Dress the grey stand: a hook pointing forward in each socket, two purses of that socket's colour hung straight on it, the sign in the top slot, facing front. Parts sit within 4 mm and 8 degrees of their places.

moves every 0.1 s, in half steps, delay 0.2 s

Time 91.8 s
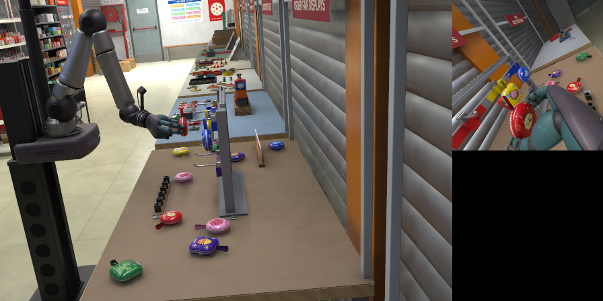C518 R452600643596527502502500400063t515508624i524585625m506585625r490543556l478542551e377505674

R501496503
hold
hold
hold
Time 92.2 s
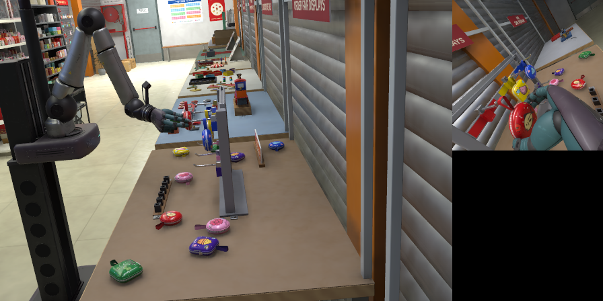C518 R455597648597526502502500400063t515508624i524585625m506585625r490543556l478542551e376504676

hold
hold
R497498497
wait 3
R507496499
R516494498
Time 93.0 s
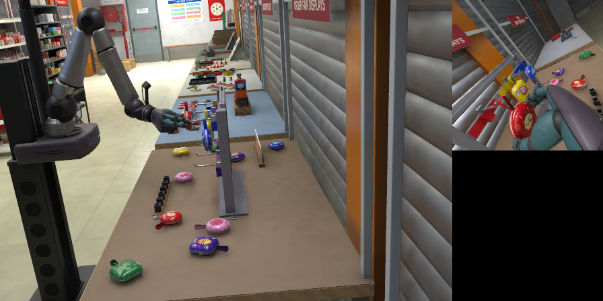C518 R455597648597526502502500400063t515508624i524585625m506585625r490543556l478542551e375504676

R524494500
R527496499
R530500500
R533506499
